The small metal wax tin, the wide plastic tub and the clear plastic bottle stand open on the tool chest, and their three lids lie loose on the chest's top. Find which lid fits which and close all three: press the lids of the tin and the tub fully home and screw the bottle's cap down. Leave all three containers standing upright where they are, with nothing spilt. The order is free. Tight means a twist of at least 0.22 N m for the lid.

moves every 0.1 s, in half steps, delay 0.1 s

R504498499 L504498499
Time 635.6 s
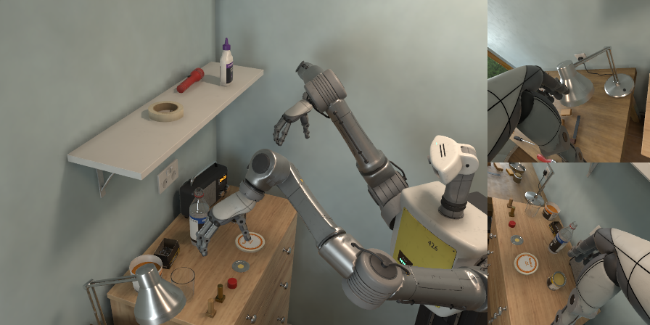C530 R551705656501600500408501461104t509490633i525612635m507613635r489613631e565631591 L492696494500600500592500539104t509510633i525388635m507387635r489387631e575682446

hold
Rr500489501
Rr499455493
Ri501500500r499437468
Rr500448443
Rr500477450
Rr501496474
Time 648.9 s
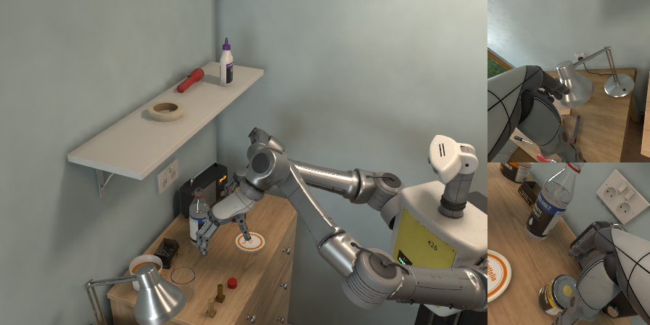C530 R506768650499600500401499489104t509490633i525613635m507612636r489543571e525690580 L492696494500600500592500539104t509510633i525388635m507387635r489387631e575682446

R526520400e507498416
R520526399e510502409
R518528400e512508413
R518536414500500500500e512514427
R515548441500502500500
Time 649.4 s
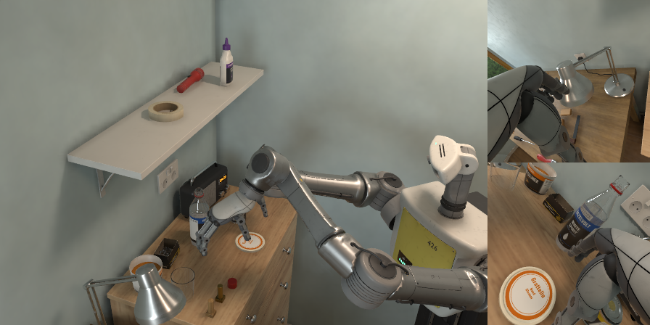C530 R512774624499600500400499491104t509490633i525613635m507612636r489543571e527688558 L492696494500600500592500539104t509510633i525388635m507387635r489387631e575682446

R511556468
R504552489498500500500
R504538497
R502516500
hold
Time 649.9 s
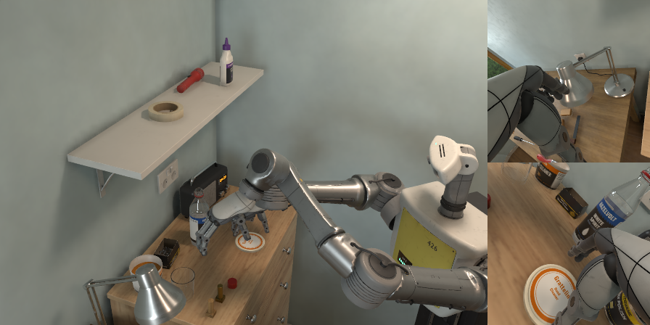C530 R513787618499600499400499491104t509490633i525613635m507612636r489543571e527696553 L492696494500600500592500539104t509510633i525388635m507387635r489387631e575682446

R504496497
hold
Rt500499500i500502500
Rt499492497i500510495m500506497r500501506
Rt498483492i500519489m500511493r498512530
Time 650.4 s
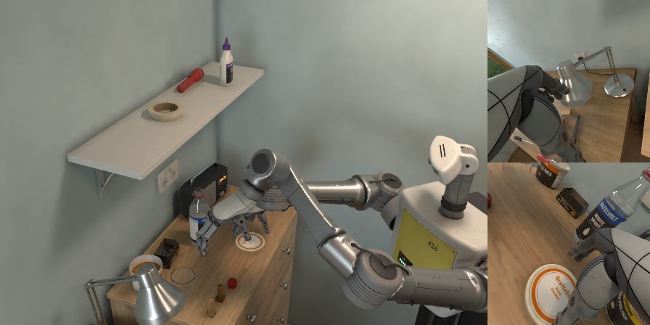C530 R513787618498600500400498491104t509489633i525613634m507612636r489543571e527696553 L492696494500600500592500539104t509510633i525388635m507387635r489387631e575682446

Rt498476485i499524483m499525482r496552549
Rt498480487i500522482m499524481r498587533
Rt499489491i500512487r501580507
Rt500495495i500506492m500507493r503549487
hold
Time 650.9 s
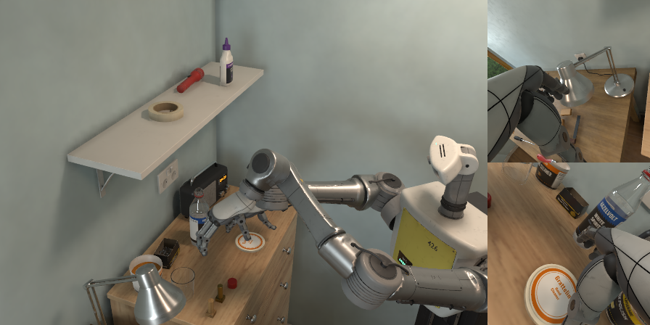C530 R513787618498600500400498491104t506462617i525641615m506641614r487631616e527696553 L492696494500600500592500539104t509510633i525388635m507387635r489387631e575682446

Rr501508494
R504508499t500501501i500493506m500496504r500496504
R504524499500502502500t501506504i500489510m500492508r500491509
R502536500t501508507i500489510m500489510r500490510e495526505
R502540500t501508508i500495504m500495505r500496504e495528505
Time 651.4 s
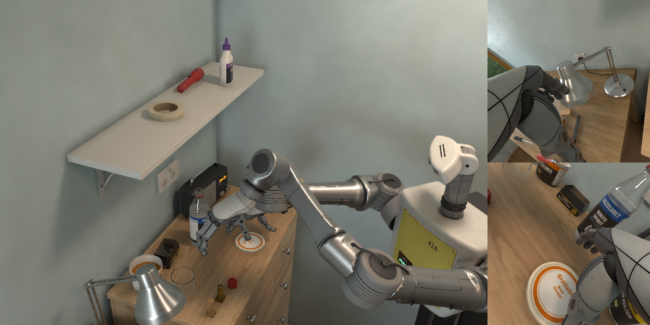C530 R513790618498600500400498492104t506464617i525634620m506637618r489635616e527698553 L492696494500600500592500539104t509510633i525388635m507387635r489387631e575682446

R502536498t500503504i500497502m500495504r500497502e496528503
R504528497t500503503e497522505
R504520499t500502500i500498501m500498500e498520500
R504514499t500499500i500500501m500499500e498514502
R504510499t500501500i500499500e500512498
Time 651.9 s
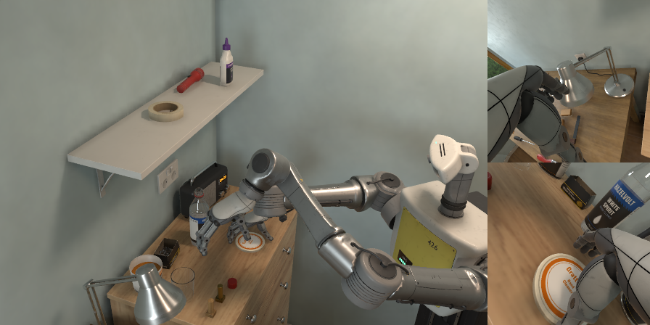C530 R513799618498600500400498492104t507471624i525629623m506630623r489631620e526704555 L492696494500600500592500539104t509510633i525388635m507387635r489387631e575681446

Rt499504502i500498501m500498501
Rt500500501i500500499m500500501
Rt500500501
Ri500502500m500501500
Rt500500499i500498502m500497502r500497503
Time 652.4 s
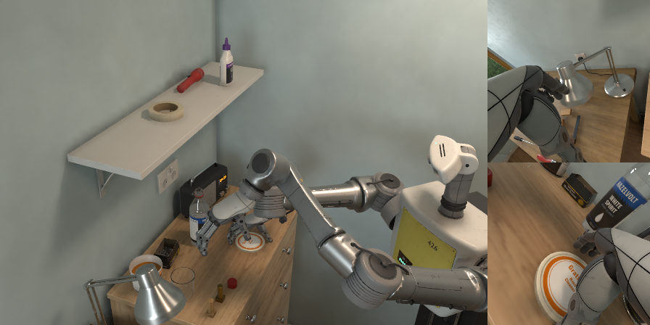C530 R513800618498600500400498492104t507474627i525629623m506630624r489631620e525705555 L492696494500600500592500539104t509510633i525388635m507387635r489387631e575682446

Rt501503500i500496504m500495504r500496504
Rt500502500i500494504m500495504r500495504
Rt501505502i500495504m500495504r500494504
Rt501505502i500494504m500494504r500494504
Rt501505501i500494503m500494503r500494503
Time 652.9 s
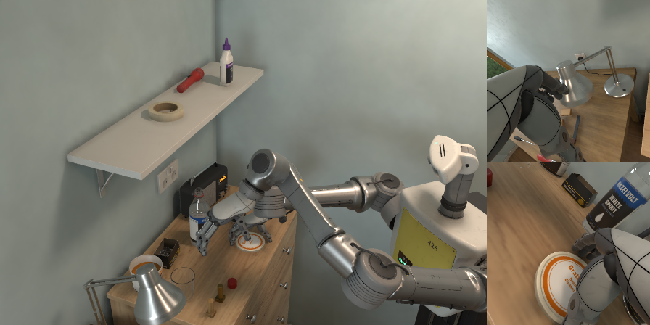C530 R513800618498600500400498492104t507476627i525624628m506624629r489624625e525705555 L492696494500600500592500539104t509510633i525388635m507387635r489387631e575682446

Ri500493504m500494503r500494503
Rt500503501m500493503r500495503
Rt500505503i500496503r500496503
Ri500494503m500493503r500496503
Rt501506503i500493502m500493503r500495502
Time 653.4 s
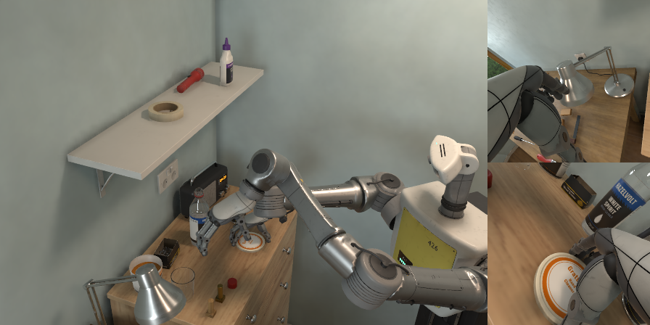C530 R513799618497600500400497492104t508481628i524617633m506620632r489616630e525705555 L492696494500600500592500539104t509510633i525388635m507387635r489387631e575682446

Rt501507504i500493502m500493503r500494501
R504504499i500497501m500492502r500495500
Rt500502500i500502499m500491502r500496500
Rr500501500
hold
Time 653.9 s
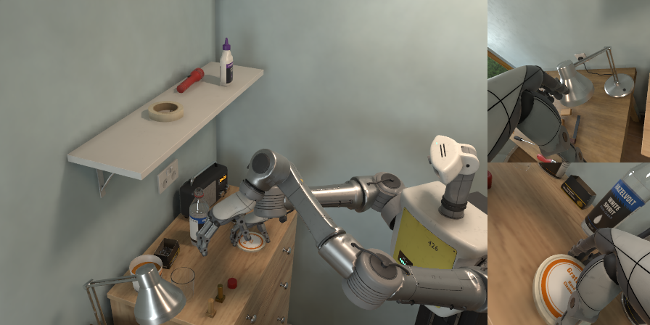C530 R513799618497600500400497492104t508482630i525613634m506618634r489610631e525705555 L492696494500600500592500539104t509510633i525388635m507387635r489387631e575682446

Ri500502499
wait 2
Ri500501500
Rt500506502i500499501m500496501
Rt500513504i500495502m500494501r500499500
Rt500520504i500490502m500491501r500498500
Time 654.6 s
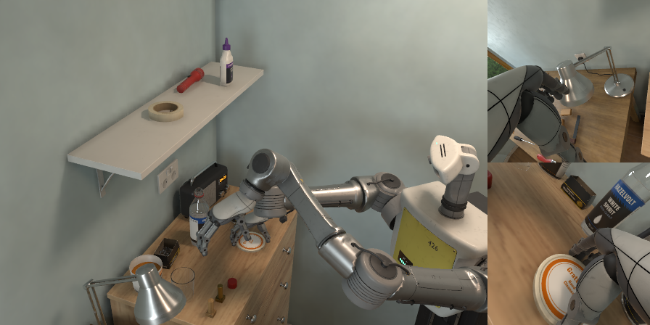C530 R513799618497600500400497492104t508483630i525615634m506618634r489612631e525705555 L492696494500600500592500539104t509510633i525388635m507387635r489387631e575682446

Rt500519504
Rt500518504i499492502m500492502r500496501
Rt499517503i499491503r500495501
Rt499517503
Rt499518503r500496501
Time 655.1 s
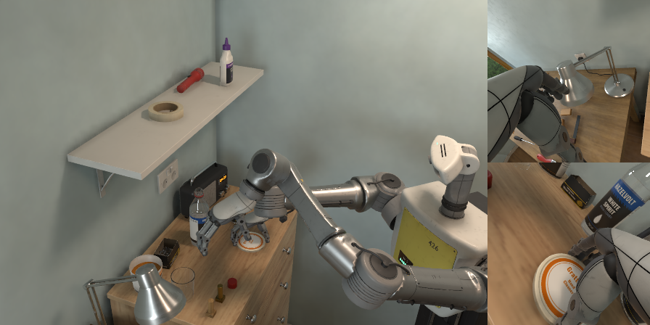C530 R513799618497600500400497492104t508486631i525613634m506615634r489611631e526705555 L492696494500600500592500539104t509510633i525388635m507387635r489387631e575682446

Rt499517503
R501490496t499517503
R499460494500498500500t499517503
R491434479t499516503e514446473
R476424453t499516503
R465426433t499516503
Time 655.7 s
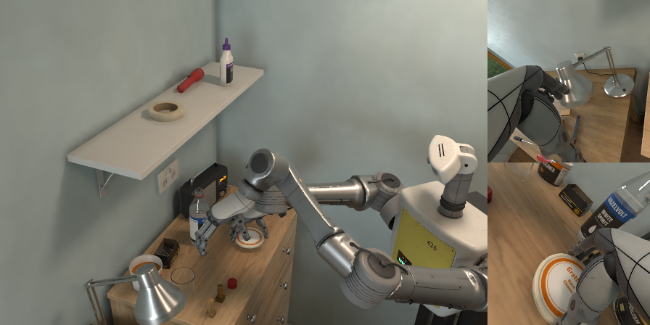C530 R511790615497600500400497491104t508487631i525613634m506615635r488612631e527699552 L492696494500600500592500539104t509510633i525388635m507387635r489387631e575682446

R460430426500500500500t499516503r501496501
R453436425t498516503
R448442427t498516503e548456431
R440448431t498516503e545462440
R434452432t498516503
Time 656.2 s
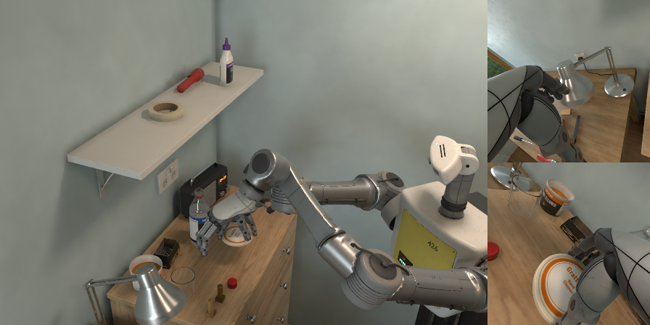C530 R500775598498600500400498492104t508486631i525613634m506615635r489612631e538684532 L492696494500600500592500539104t509510633i525388635m507387635r489387631e575682446

R427460435t498516503
R419470438t498516503
R412480443t498516503e508510485
R409488450t498516503e497516496
R406492457t498516502e488526504
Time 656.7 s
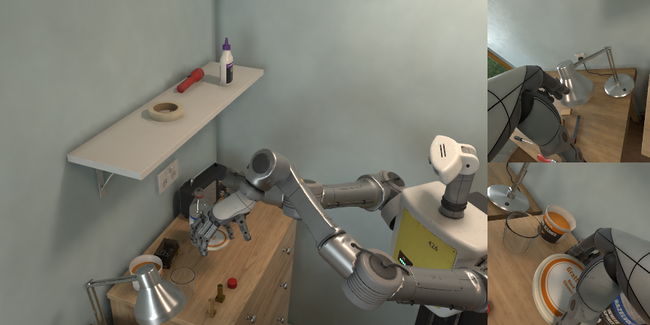C530 R476766580498600500400498491104t508486631i525613634m506615635r489612631e545681522 L492696494500600500592500539104t509510633i525388635m507387635r489387631e575682446

R406496459t498516502e483536507
R406496457t498515502i499490502e478544512
R406496457t497513502i499488503m500492501e475544518
R404498459t497513502m500491501r500494501e470548527
R404498459t497513502e467550534
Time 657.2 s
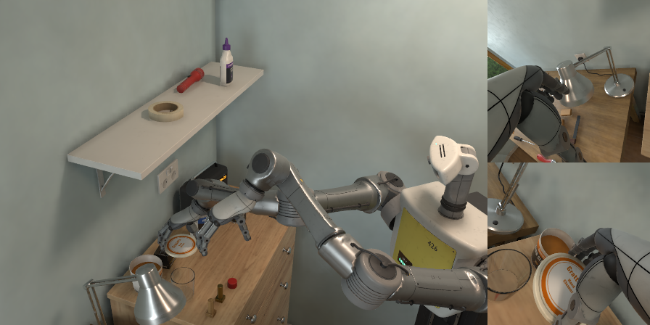C530 R450765569499600500400499491104t509488632i525614634m507616635r489613631e541689525 L492696494500600500592500539104t509510633i525388635m507387635r489387631e575682446

R410498460t497514502i499489503m500492501
R417496465t497514502
R432498470t497514502
R446498478t497514502
R465500485t497514502
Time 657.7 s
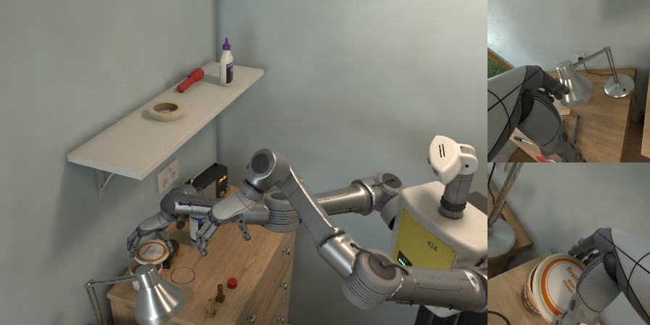C530 R427764560498600500400498491104t508487632i525614634m507616634r489612631e534701534 L492696494500600500592500539104t509510633i525388635m507387635r489387631e575682446

R487500496498500502500t497514502r501494501
Rt497514502
Rt496513502
Rt496513502
Rt496513502
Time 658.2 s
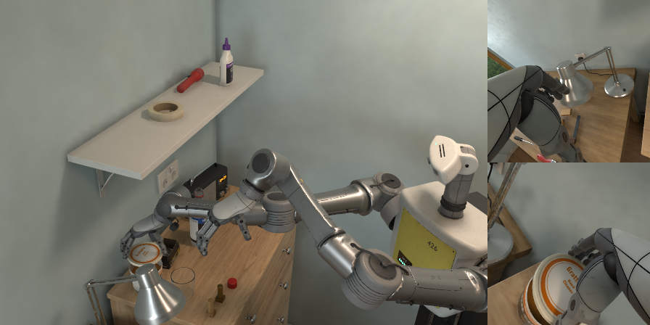C530 R424765558498600500400498491104t508487632i525613634m507616634r489612631e531704538 L492696494500600500592500539104t509510633i525388635m507387635r489387631e575682446

Rt496514502
R506498501t496514502m500493501
Rt496514502
Rt496514502
Rt496513502
Rt496513502
R504500499t496513502
R502514502498500498500t496513502
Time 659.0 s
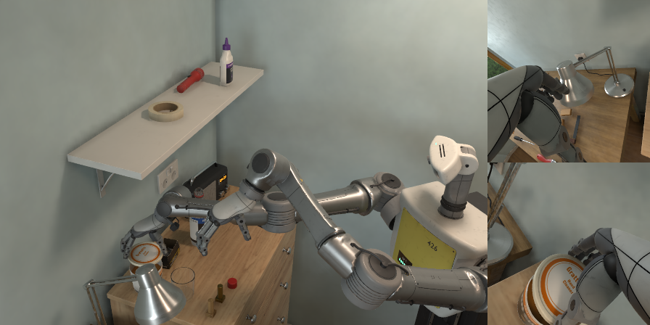C530 R424765559498600499400497491104t508487632i525613634m507615634r489612631e531704538 L492696494500600500592500539104t509510633i525388635m507387635r489387631e575682446

R500530502496500499500t496513502
R502536502t496513502
R504534499t496513502
R504524497500500500500t496513502
R504518499t496513502
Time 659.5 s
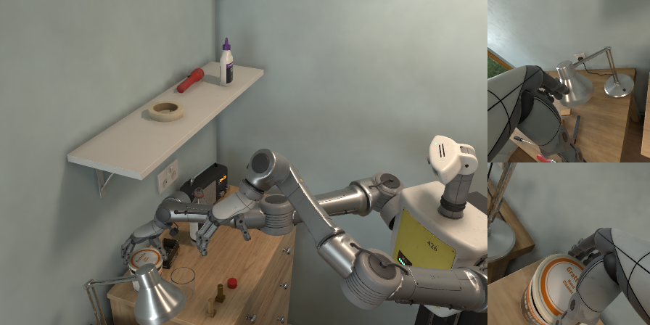C530 R424772559498600498400498491104t508487632i525613634m507615634r489612631e530708540 L492696494500600500592500539104t509510633i525388635m507387635r489387631e575682446

R506512501t495513502
R506510499t496513502
R504508499t496513502
R504506499t496513502
R504506499t496513502r501494501
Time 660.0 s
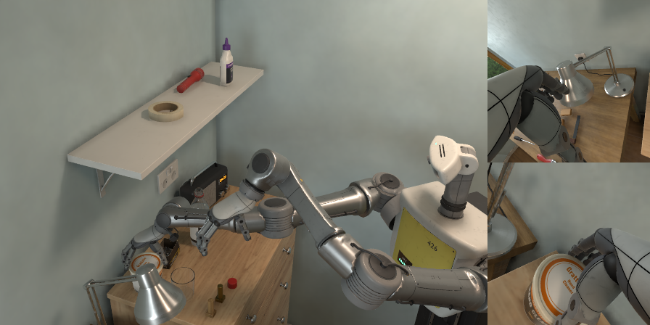C530 R424776559499600498400499491104t508487632i525613634m507615634r489611631e530711540 L492696494500600500592500539104t509510633i525388635m507387635r489387631e575682446

R506508499t496513502
R506510499500500498500t496513502
R504512499t496513502
R504512499t496513502i500489503
Rt496513502
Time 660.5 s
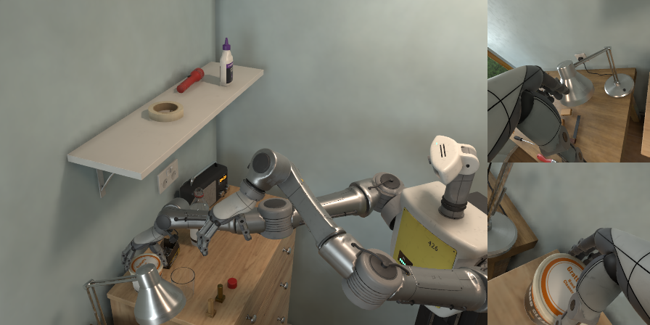C530 R424778559499600498400499491104t508487632i525613634m507615634r489612631e530712542 L492696494500600500592500539104t509510633i525388635m507387635r489387631e575682446

Rt496513502r500493502
Rt496513502i499488503
Rt496517502i499486503m499492501
R506512497500500498500t496530503i498479504m499488502r501492502
R506512497499500496500t497534502i498477504m500487501r501491502
R506516497t497534502i498476504
R504522497499500496500t496534502m500486501
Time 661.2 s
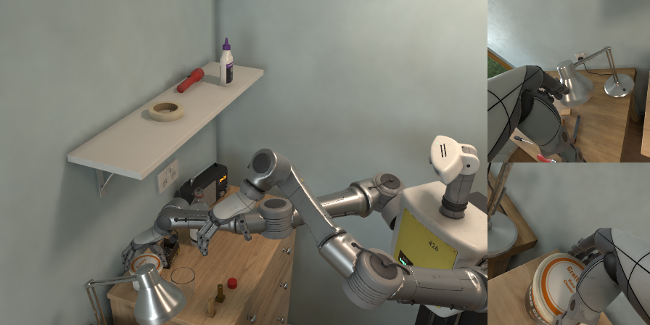C530 R424778559500600498400500491104t508488632i525613634m507615634r489612632e529713542 L492696494500600500592500539104t509510633i525388635m507387635r489387631e575682446

R504524497t496533502
R506528497499500496500t501539502i499479504r500495501
R504530497t501539502
R504530497t501539502
Rt501538502
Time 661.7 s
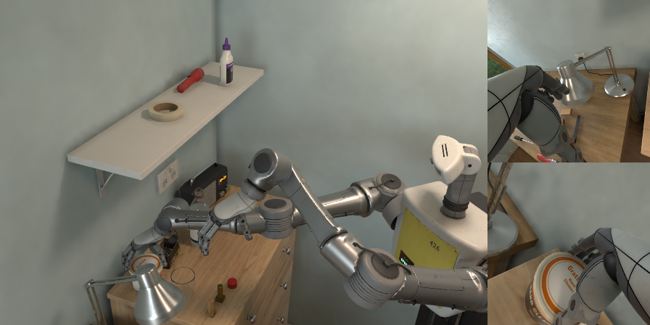C530 R424778559500600498400500491104t509488632i525614634m507616634r489613631e529714543 L493696494500600500592500539104t509510633i525388635m507387635r489387631e575682446

Rt501538502
Rt501538502
Rt501538502
Rt501538502
R504530497t501538502
R504530497499500496500t501538502e497540507
Rt501538502e501558506
Rt501538502e501556506
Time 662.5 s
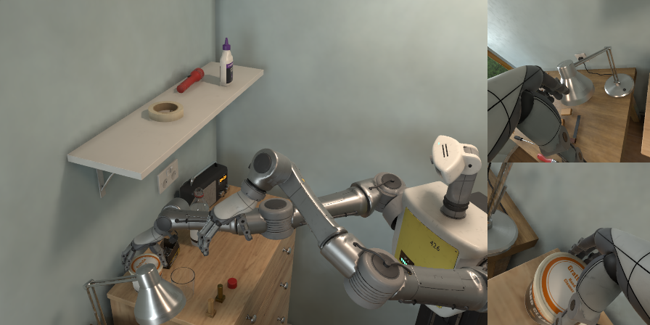C530 R424778559500600498400500492104t509488632i526614634m507616634r489613631e529716543 L493696494500600500592500539104t509510633i525388635m507387635r489387631e575682447

Rt501538502e502556510
R504530497t501538502e500558514
Rt501538502e501552516
Rt501538502e501550518
Rt501538502e500556524
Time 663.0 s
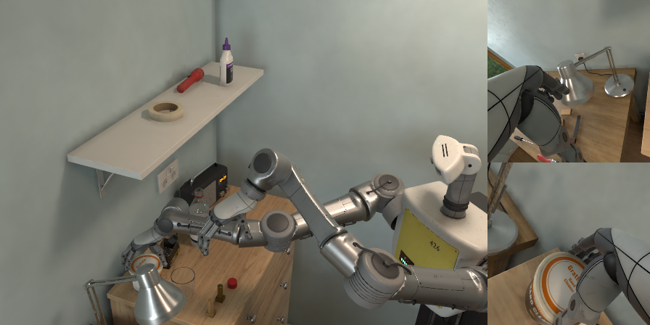C530 R424778559500600499400500492104t509488632i526614634m507616634r489613631e530727543 L493696494500600500592500539104t509510633i525388635m507387635r489387631e575682447

Rt501538502e501556528
Rt501538502e501552530
Rt501538502e501548532
Rt501538502e500546536
Rt501538502e500542538
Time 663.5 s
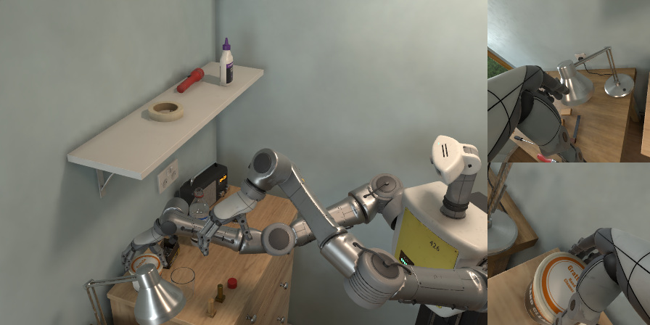C530 R424778559500600499400500492104t509488632i526614634m507616634r489613631e531738548 L493696494500600500592500539104t509510633i525388635m507387635r489387631e575682447

Rt501538502e499542545
Rt501538502e499538547
Rt501538502e500534549
Rt501538502e500532553
R504532499t501538502e499528555
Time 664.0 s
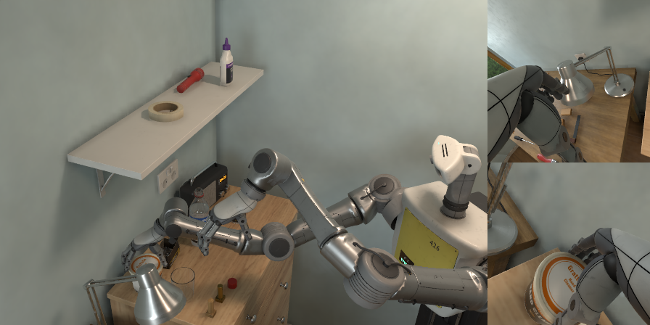C530 R424778559500600499400500491104t509488632i525614634m507616634r489613631e532748558 L493696494500600500592500539104t509510633i525388635m507387635r489387631e575682447

Rt501538502e499522555
Rt501538502e497516559
Rt501538502e498510561
R504528499497500494500t500525504i499486504m500490502r500496501e496500553
R504514499t500506501i500497501m500498500r500499500e495494531
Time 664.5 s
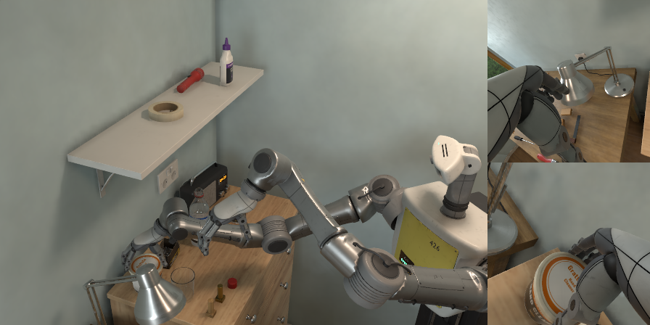C530 R424778559500600499400500491104t509488632i525614634m507616634r489613631e531752573 L493696494500600500592500539104t509510633i525388635m507387635r489387631e575682447

R504502499t500499500i500500499m500501500r500501500
R504500499i500500499
Ri500500499m500501499r500501500
Rt500502501i500502500r500501499
R508486499t500499499i500504498m500504497r500504498
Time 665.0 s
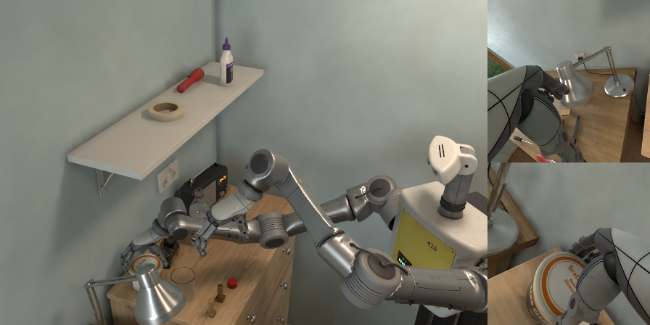C530 R423779559502600498400502491104t508484631i525615633m507618633r489614631e531751577 L491696494500600500592500539104t509510633i525388635m507387635r489387631e575682446

R506464499t499494496i500507496m500507496r500507496
R516444499t499489494i499509494m500509494r500508495
R549446500500494500500t499489495i499511492m500510492r500510493
R583464501500490500500r500508494
R606482503500488500500t500498499i500503498m499502498
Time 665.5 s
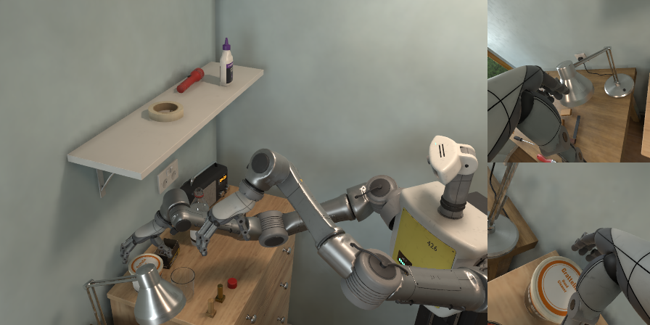C530 R427770559502600498401502490104t507476626i525626626m507628626r488624625e531752579 L492696494500600500592500539104t509510633i525388635m507387635r489387631e575682446

R612492502502488498500i500499501m499499501
R614498502502488498500m500498502
R612500502501488496500m500498502
R614500502501488496500
R614498502499488496500
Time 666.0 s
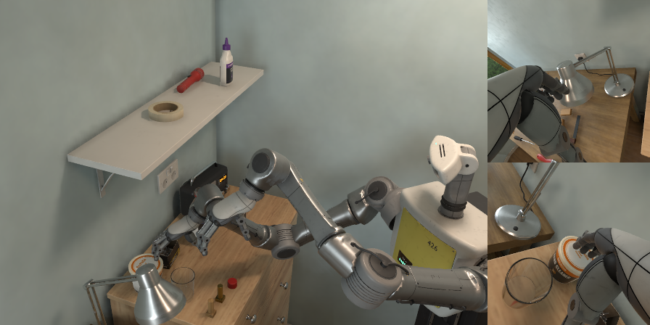C530 R455767560500600499402500480104t507475626i525628625m507629625r488629621e543772587 L492696494500600500592500539104t509510633i525388635m507387635r489387631e575682446

R614498502499488496500
R612498504501488496500e538536524
R612498504501488496500e535526555
R604506503501488496500e537516581
R582530503499488496500e543512588
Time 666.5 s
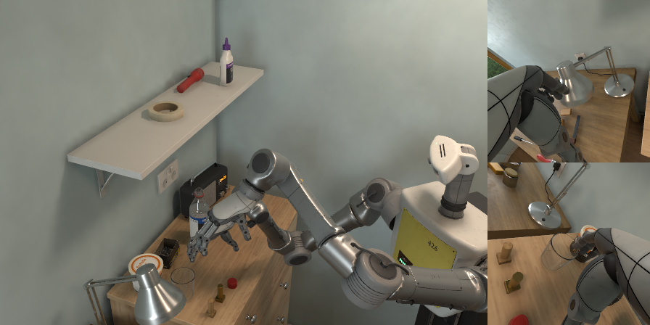C530 R484767561500600499405500470104t507475626i525628625m506628626r488629621e555784595 L492696494500600500592500539104t509510633i525388635m507387635r489387631e575682446

R553548502499488496500e546510584
R528556497499490496500e539506569
R512546496500494498500e528500550
R504526497e515500528
hold
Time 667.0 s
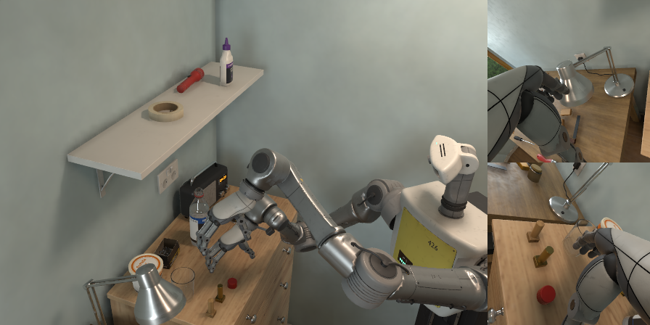C530 R496778561502600500407502462104t507475626i525628625m506628626r488629621e565786614 L492696494500600500592500539104t509510633i525388635m507387635r489387631e575682446

hold
R504498499
hold
hold
R502498498
